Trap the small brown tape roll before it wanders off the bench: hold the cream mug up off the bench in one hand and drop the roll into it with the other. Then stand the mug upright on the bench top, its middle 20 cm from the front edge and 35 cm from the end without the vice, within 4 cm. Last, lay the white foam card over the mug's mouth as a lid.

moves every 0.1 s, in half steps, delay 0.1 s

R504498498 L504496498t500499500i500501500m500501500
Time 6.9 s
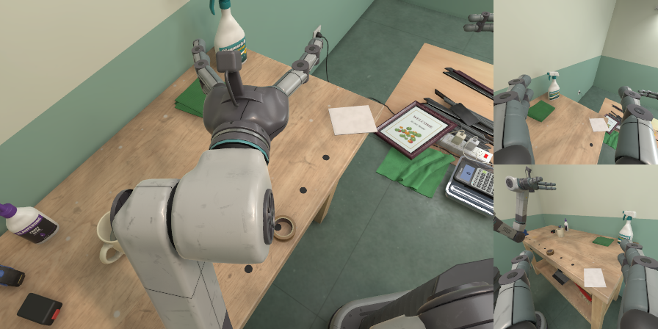C557 R621612389401507488488502599126t500425646i512574647m488574647e686662317 L501568337511507599599491489126t500575645i512426647m488426647e494649240

R487502489500498496500t500506500i500494500m500494500 L490506499498500501500t500494500i500506500m500506500
R466508475499496487500t500512500i500489500m500489500 L470520499495498503500t500488500i500512500m500512500
R443516463499494478500t500511500i500489500m500489500 L446538498491496505500t500488500i500512500m500512500
R427520454500492470500t500509499i500490499m500490499 L431550495489496504500t500497501i500502501m500502501
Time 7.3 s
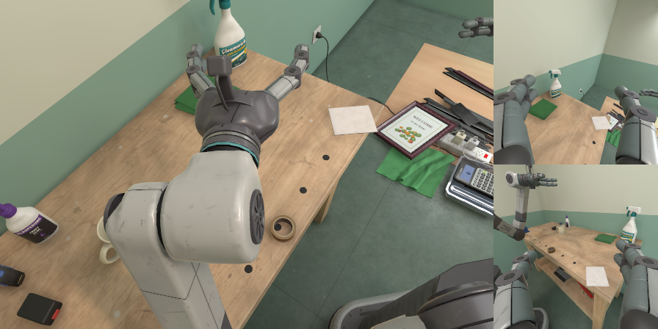C557 R614615385402515485486504599111t500435646i512564647m488564647e686662317 L496572337510511599599492491110t500564646i512437647m488437647e496650239

R416524446500492466500t500507500i500489500m500489500 L421558493489494504500t500487502i500509502m500509502
R411526442501492465500t500506500i500489500m500489500e482490517 L415562490487494505500t500501500i500502500m500502500
R414526443502492467500t500506500i500495500m500495500e474490519 L416564485487494505500t500500499i500501499m500501499
R410526440502494467500t500506500i500496500m500496500e470486521 L416566480487494505500t500502499i500498499m500498499
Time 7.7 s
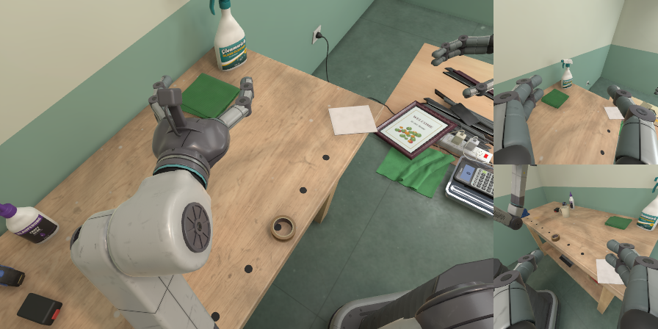C557 R596621374410538480481507598092t500443646i512552647m488552647e683660320 L478586336506519598600495495103t500561647i512441648m488441648e500653235

R412526439502496467500t500507500i500496500m500496500e469484522 L419566476487494505500t500486501i500509501m500509501
R411526437505496468500t500500501i500496500m500496500e461484521 L420566471487496505500t500500499i500500499m500500499
R412528436507496471500t500510501i500487500m500487500 L422568463486496503500t500494500i500505500m500505500
R412528436507496471500t500501500i500499500m500499500 L424566457488496502500t500507499i500495499m500495499
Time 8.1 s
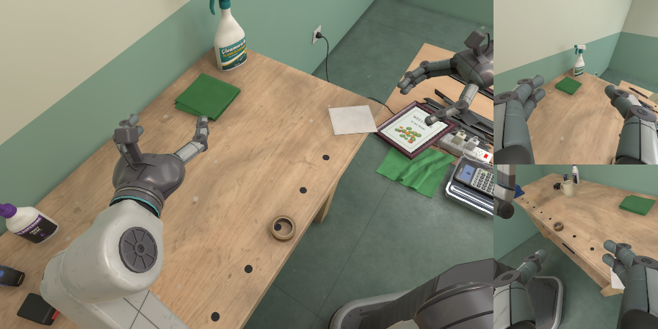C557 R581627364420556478480509598084t500447646i512549647m488549647e678658323 L463598331503527596600497498095t500556647i512444648m488444648e503654232

R413528434508498473500t500503499i500498500m500498500 L427566451489494504500t500505499
R413528434509498475500t500499499i500505500m500505500 L432566446490494503500
R417530432508500477500 L436564442489496501500
R418530429509502479500 L439562435489496501500
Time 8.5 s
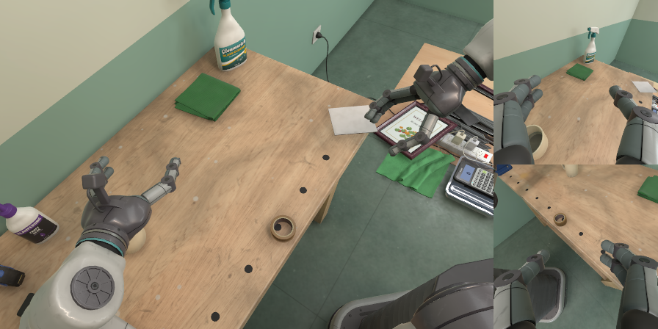C557 R560635349434573481480508598079t500451646i512547647m488547647e665653327 L446615320499535594600499501104t500561646i512440647m488440647e506655226

R419530428508502482500 L442562432491496500500
R421532427510502485500 L444564431492496502500
R424536428508504486500 L445566432491496500500e509500488
R425540430509504488500e449478498 L446566436491496500500
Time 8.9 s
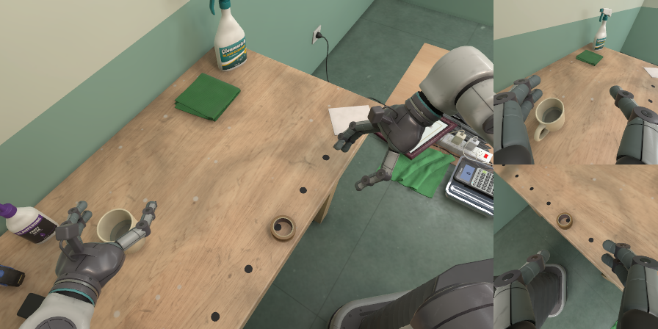C557 R544642334443581487483504598080t500451646i512548647m488548647e653651325 L434629306497541591600499504104t500561646i512440647m488440647e509655222

R426544436508502489500e455472506 L450568443493498499500
R428550444506502490500e453476498 L451574449492498502500
R439550456503502494500 L457570464494496501500
R449550466503502496500 L468566479494496501500
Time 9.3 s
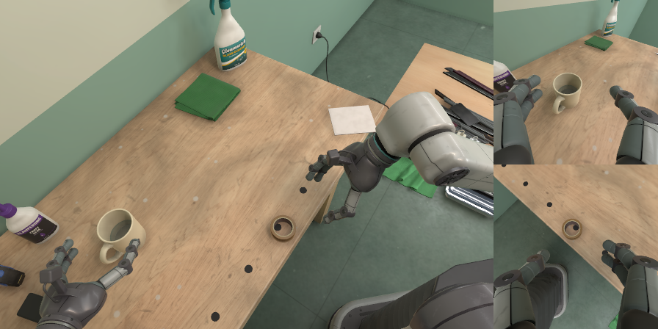C557 R530651324449585491484501599080t500451646i512548647m488548647e646647326 L425642296495545589600500505105t500561646i512440647m488440647e509655220

R462544477 L479554495
R474534487502500499500 L489540506
R485520494 L496522509
R494508497500500500500 L501508506
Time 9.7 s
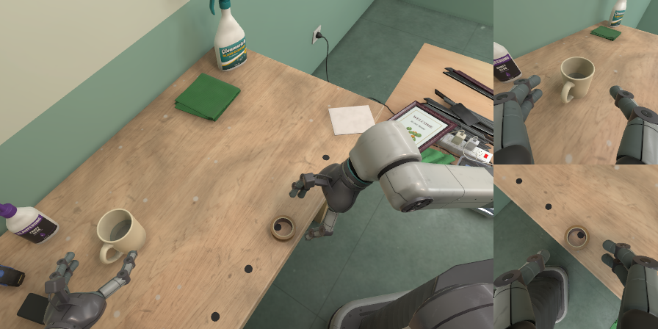C557 R522661320450587493485500599080t500451646i512548647m488548647e640646322 L420654296494547588600500506105t500561646i512440647m488440647e510655221

R501500497
hold
L503496496
hold
